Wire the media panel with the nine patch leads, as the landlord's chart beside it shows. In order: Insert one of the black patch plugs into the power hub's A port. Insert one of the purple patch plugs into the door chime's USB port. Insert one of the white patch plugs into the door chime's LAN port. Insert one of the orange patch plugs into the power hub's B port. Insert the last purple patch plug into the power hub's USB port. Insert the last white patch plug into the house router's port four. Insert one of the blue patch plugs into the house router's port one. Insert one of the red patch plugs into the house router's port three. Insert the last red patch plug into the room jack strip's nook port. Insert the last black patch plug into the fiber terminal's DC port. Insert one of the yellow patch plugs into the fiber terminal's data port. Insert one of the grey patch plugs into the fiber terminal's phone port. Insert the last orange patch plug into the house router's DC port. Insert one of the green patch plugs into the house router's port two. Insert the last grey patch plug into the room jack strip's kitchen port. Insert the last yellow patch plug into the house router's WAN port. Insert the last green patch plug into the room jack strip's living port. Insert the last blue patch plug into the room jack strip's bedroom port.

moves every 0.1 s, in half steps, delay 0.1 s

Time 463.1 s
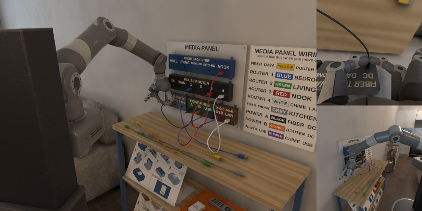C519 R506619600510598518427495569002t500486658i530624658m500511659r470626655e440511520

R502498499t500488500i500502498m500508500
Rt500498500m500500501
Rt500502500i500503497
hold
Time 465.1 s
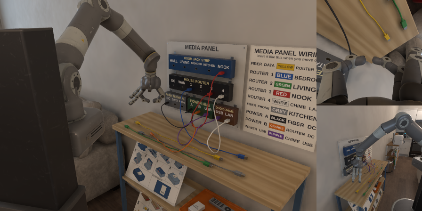C519 R486612591497596527400495506016t500479657i530617664m500518660r470623659e438489509

R476510494503464501500i500505496
R476510494503464501500i500505496
R478510493505466502500i500505496
R480512493503466503500i500504496
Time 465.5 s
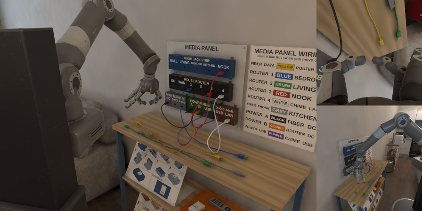C519 R481614590489596527403495478016t500479657i530622660m500518660r470623659e443488508

R478510493503464501500
R476512494503464501500i500503497
R476512494503466503500i500505496
R479512495503466503500
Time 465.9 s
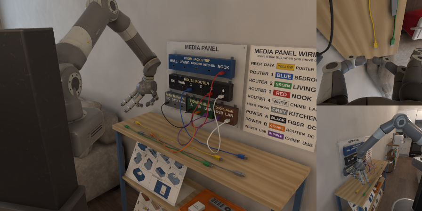C519 R476617588481595525412495452016t500479657i530622660m500518660r470623659e447488507

R481514495503464503500i500502498
R478522493503466503500
R483550494501472502500
R488572496501480502500e523548521
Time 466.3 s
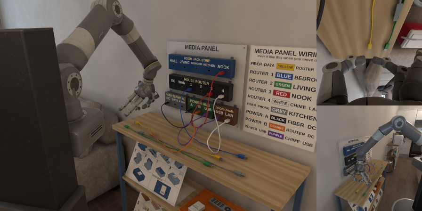C519 R471622587473594521428495431016t500479657i530625657m500518660r470623659e450491508

R493562498501490502500e521540515
R500536500e512524508
R497516499
R498508501
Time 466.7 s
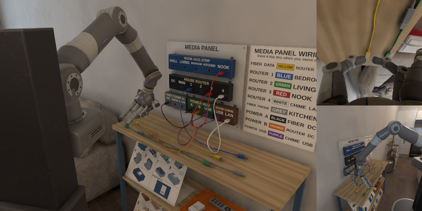C519 R470633586471594519433494426016t500479657i530625657m500518660r470623659e454500511

hold
hold
hold
R493524505499506498500
R488546509499512498500
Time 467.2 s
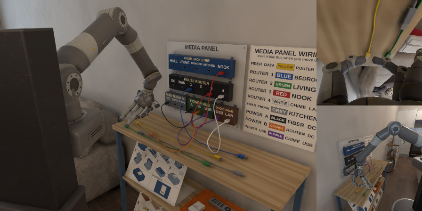C519 R470634586471594520433494426016t500479657i530625657m500518660r470623659e454500512

R488548509500510500500
R493536505
R498522501500502500500
R500512500
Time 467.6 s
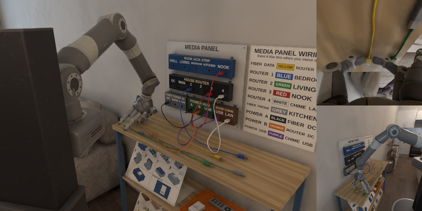C519 R468643588472594521428494431016t500479657i530625657m500518660r470623659e453506515

R500506500
hold
Rt500500501
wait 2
Rt500505501m500495500r500502498
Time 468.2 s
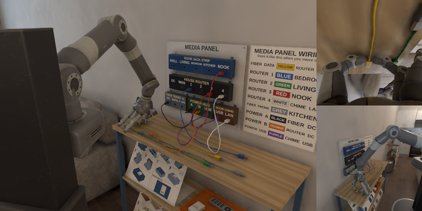C519 R468645588473594521428494431016t500479657i530625657m500518660r470623659e453507515

hold
Rm500495500
Rt500501500m500500499
R499504498t500504497i500497503m500491495r500501499
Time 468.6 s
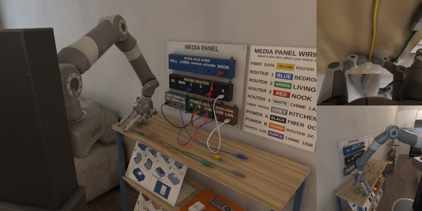C519 R468644588473594521428495431009t500483658i530625657m500515661r470622659e453507515

Rt500510494i500493506m500482489r500497502
Rt500514491i500493506m500475484r500493505
Ri500492506r500492506
R499498498t500515491i500492506m500474484r500495504
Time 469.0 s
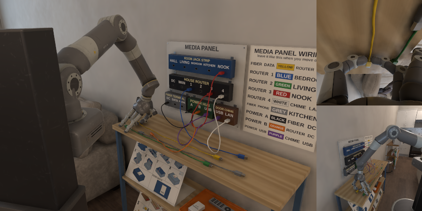C519 R468645588473594521428495431009t500483658i530619662m500515660r470613667e453507515

R500488500i500492506r500498501
R501478502t500515490i500492506
R500476500i500492505m500475483
R500476500t500513492i500492505m500479487r500502499
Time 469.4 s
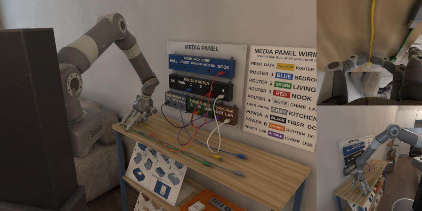C519 R468641588473594521428494431008t500483658i530611668m500514661r470605672e453505515

R501474502t500509494i500492505m500485491r500502499
R500480500t500507495i500492505m500488493
Ri500493504r500502499
Ri500496502
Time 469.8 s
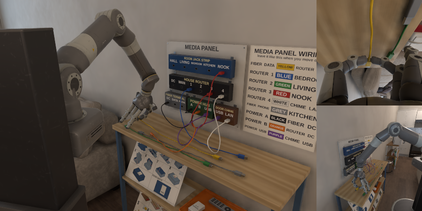C519 R468637588473594521428494431008t500483658i530601674m500514661r470606672e452502513

hold
hold
Ri500512493r500506496
Ri500515491
Ri500514491r500506496
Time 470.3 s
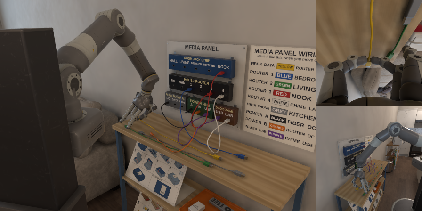C519 R468637588473594521428494431008t500483658i530601674m500514661r470607671e452502513

Ri500513490r500505496
Ri500511491r500505496
Ri500511491r500505496
hold
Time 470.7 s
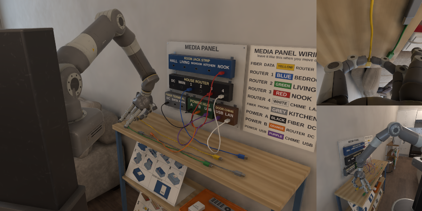C519 R468637588473594521428494431008t500483658i530619661m500514661r470611668e452502513

hold
hold
R506464498502510499500
R513436495502518499500e494448474
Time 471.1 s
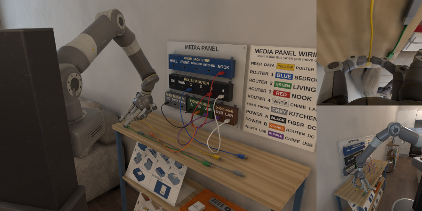C519 R468637588473594521427494432008t500483658i530626656m500514661r470613667e452502513

R521444492500526500500
R526474490500534500500
R527488492500536500500
R527488492500536500500
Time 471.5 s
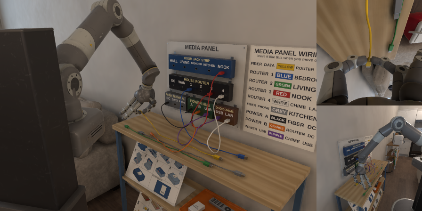C519 R473626587479594528414495450008t500483658i530626656m500514661r470613667e450492509

R529488491502536499500
R526490490502536499500
R526490490500536500500
R529488491500536500500
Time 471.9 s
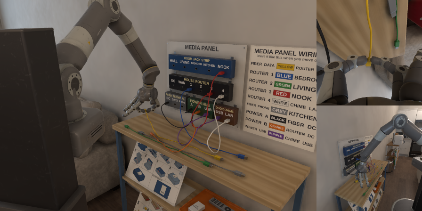C519 R479624585487593533403495476008t500483658i530626656m500514661r470613667e448488506

R528490489500534500500
R527490492501534497500
R527490492501536497500
R527488492501536497500
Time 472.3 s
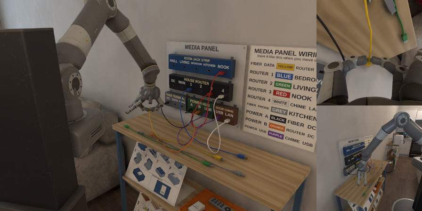C519 R486622583497593536400496503008t500483658i530626656m500514661r470613667e445486505

R528490489500536500500
R528490489500536500500
R527490492499536498500
R527490492499536498500
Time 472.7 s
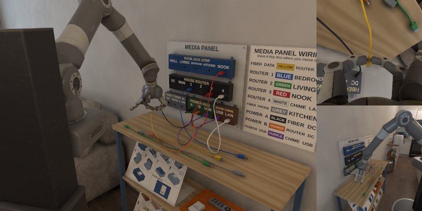C519 R492619581507593536405496531008t500483658i530626656m500514661r470613667e441484506

R527490492501536497500
R529490491501536497500e473504508
R532492494499536498500
R539494502499534498500
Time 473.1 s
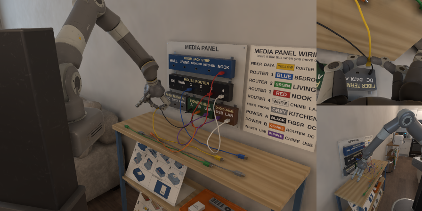C519 R499617579518593533417496556008t500483658i530626656m500514661r470613667e434485507

R546504519499524498500
R547512533499514498500
R533512526
R513504512
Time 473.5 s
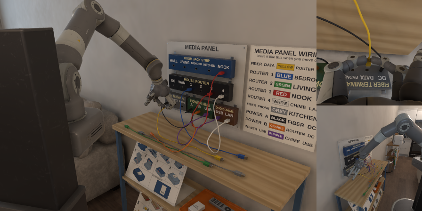C519 R509619583524593529427497569008t500483658i530626656m500514661r470613667e431493513

R503498503
R503500501
hold
hold
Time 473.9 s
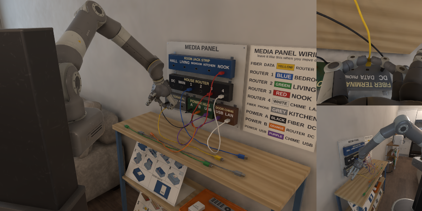C519 R510619584524593529427497568008t500483658i530626656m500514661r470613666e432495514

hold
R510494509501500502500
R520490518501500504500
R519496516
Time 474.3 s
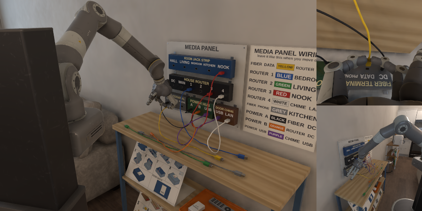C519 R511618586523593529427496568008t500483658i530626656m500514661r470613666e433496514

R511504513
R508504510
R510502509
R509502507
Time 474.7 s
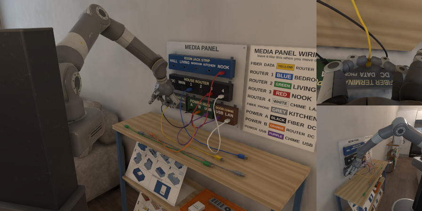C519 R514618588522593529427496568008t500483658i530626656m500514661r470613666e436498516

R507500508
R507498508
hold
hold
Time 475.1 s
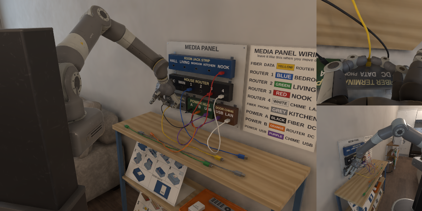C519 R515619589522593529427496568008t500482658i530626656m500514661r470613666e436500516

hold
R507500506
R510500509
R511498513
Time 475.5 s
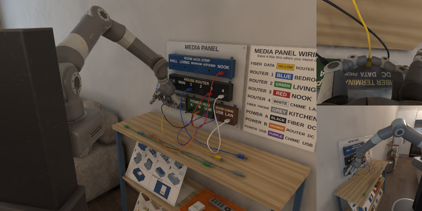C519 R515619590522593529427496568009t500482658i530626656m500514661r470613666e437500516

R514498514
R517498515502500499500r500506496
R517498515
R513500510r500505496
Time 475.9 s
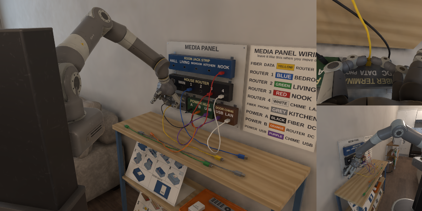C519 R517619591522593530427496568009t500482657i530626656m500514660r470616664e438501517

Rr500509492
hold
Rr500505495
R510500509t500506497m500490495r500504497
R506500504t500502499m500496499r500501499
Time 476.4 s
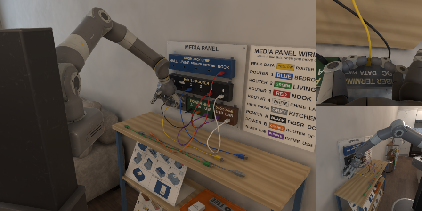C519 R517619591522593530427496568009t500482657i530626656m500515660r470623659e438502517

R500500500t500499500m500501500r500499501
Rt500498500m500502500
Rt500496500m500504500
Rt500496500m500504500
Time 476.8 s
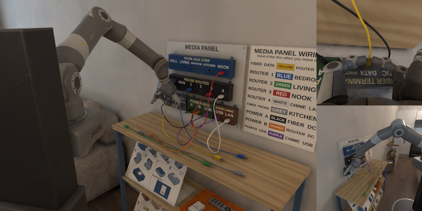C519 R517619591523593530427495568012t500481657i530626656m500516660r470623658e437501517

hold
R499500498t500499500m500502500
Ri500499501r500501499
hold
Ri500499501r500502498
R490478491t500502500i500499501m500498499r500502498
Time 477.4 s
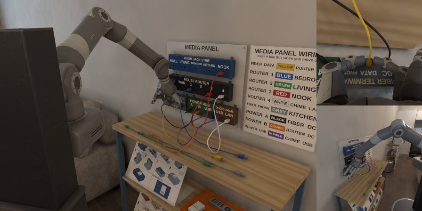C519 R517619591522593530427495568019t500478657i530626656m500520660r470622659e438501517

R476442477t500504499i500497503m500494497r500500499
R464430467500492500500t500501500i500499501m500497499r500502498
R459458460498478501500t500500501i500500499m500501501r500505496e495434459
R463488465498468501500i500501499r500503497
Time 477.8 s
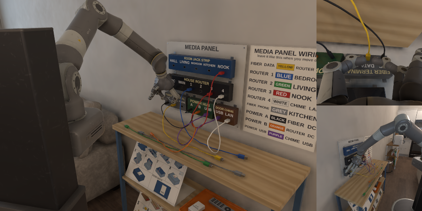C519 R512609587522593531425495566013t500480657i530624658m500516658r470620662e433492512

R473504470498464501500i500502498r500504497
R475508475499464503500i500504496
R476510477499464503500i500503497
R478510476501464502500i500503497
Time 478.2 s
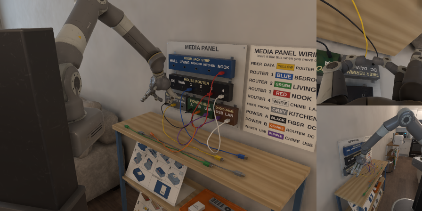C519 R505608580513593535411496545016t500480658i530623659m500519660r470624657e438482505

R476510477500464500500
R476510477498464501500i500504496
R476510477499464503500
R478510476499464503500
